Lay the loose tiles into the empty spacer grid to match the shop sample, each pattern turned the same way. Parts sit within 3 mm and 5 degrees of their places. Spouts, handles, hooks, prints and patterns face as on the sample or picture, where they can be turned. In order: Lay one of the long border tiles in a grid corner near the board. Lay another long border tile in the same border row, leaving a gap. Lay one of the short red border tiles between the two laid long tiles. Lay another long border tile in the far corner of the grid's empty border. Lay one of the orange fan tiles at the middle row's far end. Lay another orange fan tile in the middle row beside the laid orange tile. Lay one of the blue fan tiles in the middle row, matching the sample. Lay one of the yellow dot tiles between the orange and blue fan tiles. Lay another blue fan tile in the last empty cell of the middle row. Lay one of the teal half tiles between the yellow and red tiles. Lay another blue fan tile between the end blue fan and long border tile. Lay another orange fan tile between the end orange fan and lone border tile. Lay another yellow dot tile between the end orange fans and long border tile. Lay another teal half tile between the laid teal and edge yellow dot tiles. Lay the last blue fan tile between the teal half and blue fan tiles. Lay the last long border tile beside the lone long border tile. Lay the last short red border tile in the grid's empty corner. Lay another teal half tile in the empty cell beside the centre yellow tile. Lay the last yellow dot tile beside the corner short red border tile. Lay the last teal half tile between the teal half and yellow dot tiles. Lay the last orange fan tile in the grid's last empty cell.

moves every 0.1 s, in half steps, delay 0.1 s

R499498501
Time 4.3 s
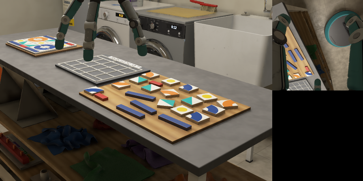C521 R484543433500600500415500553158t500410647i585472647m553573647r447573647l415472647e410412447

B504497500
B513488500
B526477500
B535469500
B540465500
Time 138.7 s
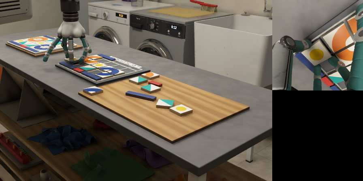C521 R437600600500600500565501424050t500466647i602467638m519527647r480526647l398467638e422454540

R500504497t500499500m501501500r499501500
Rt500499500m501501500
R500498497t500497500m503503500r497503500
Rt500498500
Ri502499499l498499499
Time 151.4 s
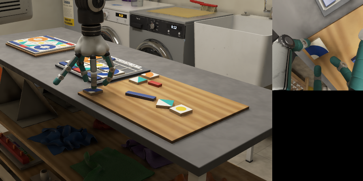C521 R466596524501600500571500429058t500463647i612463629m522530647r478530647l387463629e450434509

R499530493500508500500
R499524496t500502500m499499500r501498500
R499514499t500506500m497496500r503496500
Rr503496500
R499502499t500506500m497496500r503496500
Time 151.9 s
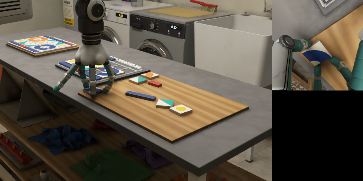C521 R466603523500600500567500426056t500465647i613463629m521529647r479529647l387463629e454439512

Rt500501500m499500500r503496500
Rt500504498i499500501m498498499r502498499
Rt500504498i495502504m498497499r502497499l503501502
Rt500506498i494502505m498496499l504501504
Ri494502505l504501504
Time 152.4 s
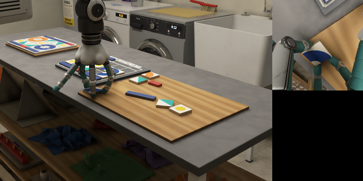C521 R466603523500600500567500426051t500467647i611464630m520527647r480527647l388464630e454439512

Ri496501503l506502505
Ri496501503l504501503
R499494499i496501503l501501501
R499482499
R500472500500496500500
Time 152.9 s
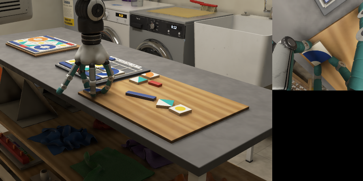C521 R466602523500600500567500426050t500468647i604466636m520527647r480528647l397467638e454439512

R499468504500488500500
R498470513500480500500
R498474518500474500500
R501480527500468500500
R498484533500464500500
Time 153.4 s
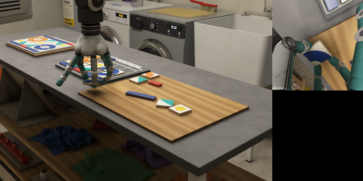C521 R466595526500600500576500435050t500468647i602467637m520527647r480528647l395466636e449433510

R497488540500462500500
R497492542500462500500
R497496545501462501500
R498496547501462501500t500504499i499500501m499495499r501496499l499499499
R497498545500462500500
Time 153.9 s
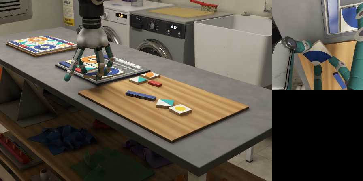C521 R465593537500600500594500465050t500468647i602467637m520527647r480528647l395466636e445433513

R498498544501460499500
R498498544501460499500
R498498544500462500500
R498498544500462500500
R498498544501462501500
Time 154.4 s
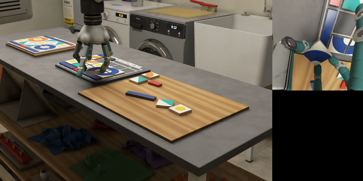C521 R465593550500600500600500501050t500467647i602467638m520526647r480527647l395466636e442436518

R498498544501462501500
R498500544500462500500
R498502541501462499500
R498504538501462499500
R497506534500464500500
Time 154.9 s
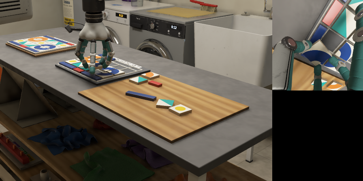C521 R464593562500600500593500536050t500467647i601467638m520526647r480527647l395466636e440439523

R498508527500466500500
R500510520501472501500
R501508516501478501500
R500506508500484500500
R500502506501490499500r500496499
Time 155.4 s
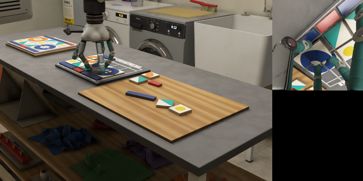C521 R464596569500600500580500561050t500467647i601467638m520526647r480527647l395466636e439443527

hold
hold
R501506496
R501512496t500504499m499497499r500497500
R500512497t500501500m500499500r500499500l499500500
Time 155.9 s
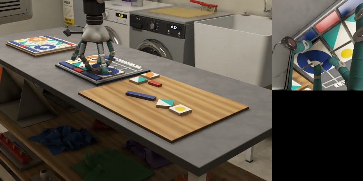C521 R464597570500600501577499564050t500467647i601467638m520526647r480527647l395466636e439444528

R501508499t500499500m500501500r500501500
R501504499m501501500
Rt500499500r499501500l500499500
R500500497t500499500m501501500r499501500l500499500
Rt500496500m502503500r498503500l500500501
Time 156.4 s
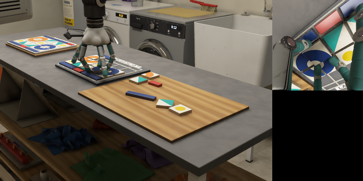C521 R464599570500600501577500564053t500466647i601467638m520527647r480528647l394466635e440446528

Rt500495500m502503500
Rt500495500r499501500
R500498497t500496500m501501500
R500486497t500497500
R501474496
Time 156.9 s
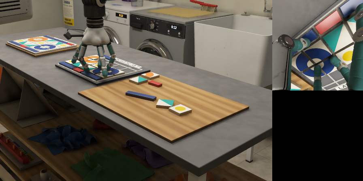C521 R464599570500600501577500564060t500461647i601467638m522530647r478530647l395466636e440446528

R507474487500498500500t500501500i505499496l497499498
R517482475500494500500t500503499i511497491m498498499r502498499l492498493
R530486459500490500500t500507499m496495499r504495499l493498494
R540488444500488500500t500509500m494492500r506492500
R550490428500486500500t500511500m493491500r507491500
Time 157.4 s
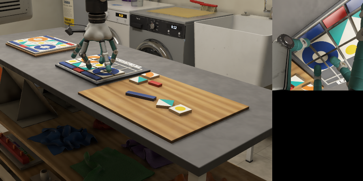C521 R467594566500600501574499567056t500463647i610464632m521529647r479528646l390465632e441442524

R556492420500486500500t500511500m494492500r506492500
R559496414500486500500t500505500m497496500r503496500
R559496414499486499500t500505500m498497500r502497500
R560498416499486499500t500503499i499500501m498497499r502497499l499500499
R557502416500486500500t500501500i501500499m499499500r501499500l498499498
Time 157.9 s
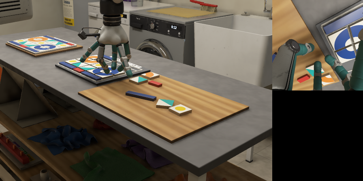C521 R482593545500600501565499576032t500475647i612464630m514520647r486519647l389464631e451438513

R560504416500486500500t500501500
R559504417499486499500
R553506423499486499500
R547508431499488499500
R537508447499488499500
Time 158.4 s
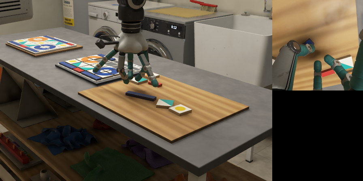C521 R497594524500600501554499584029t500478647i613464629m513518647r487518647l387463629e462438501

R527508459500490500500
R514506475500494500500
R507502487
hold
R500498497
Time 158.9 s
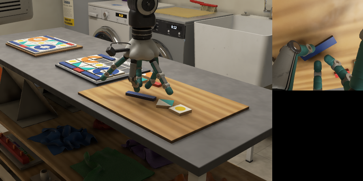C521 R504596514500600501548499588029t500478647i613464629m513518647r487518647l387463629e466440495

hold
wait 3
R497498500
R496500501
hold
hold
